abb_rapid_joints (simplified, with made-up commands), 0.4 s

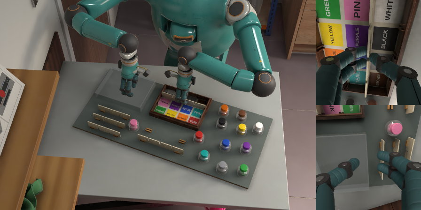R joints 109 46 -64 101 90 -98 75, 488 -43 146, 7 1 -100, 99 7 7, 29, tips 0 -24 145, 12 22 146, -12 22 146. L joints 86 59 -59 135 -103 97 -84, 373 130 47, 10 1 -99, -99 -7 -10, 1, tips 0 9 145, 12 -9 146, -12 -9 146. Torso joints 406. Base. Camera 1479 630 1577, -53 -30 -79, -45 89 -3
T_ROB_R: MoveAbsJ [109.1,45.8,-63.6,100.9,90.4,-98.1,75.1], v10, fine, tool0;
T_ROB_R: g_MoveTo 28.9;
T_ROB_R: Set_thumb [0.0,-23.7,145.1];
T_ROB_R: Set_index [11.5,22.3,146.2];
T_ROB_R: Set_middle [-11.5,22.3,146.2];
T_ROB_L: MoveAbsJ [85.9,59.0,-59.0,134.8,-102.9,97.3,-83.8], v10, fine, tool0;
T_ROB_L: g_MoveTo 1.0;
T_ROB_L: Set_thumb [0.0,9.4,144.5];
T_ROB_L: Set_index [11.5,-8.6,146.0];
T_ROB_L: Set_middle [-11.5,-8.8,146.0];
Set_torso [406.0];
Set_base [0.0,0.0,0.0];

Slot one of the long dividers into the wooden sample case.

T_ROB_R: g_MoveTo 29.5;
T_ROB_R: Set_thumb [0.0,-24.0,145.2];
T_ROB_R: Set_index [11.5,23.3,146.1];
T_ROB_R: Set_middle [-11.5,23.3,146.1];
T_ROB_L: MoveAbsJ [87.9,59.6,-57.2,135.0,-99.5,98.5,-83.6], v50, fine, tool0;
T_ROB_L: g_MoveTo 21.0;
T_ROB_L: Set_thumb [0.0,19.1,145.1];
T_ROB_L: Set_index [11.5,-18.7,145.9];
T_ROB_L: Set_middle [-11.5,-18.8,145.9];
Set_base [0.0,-0.2,0.0];
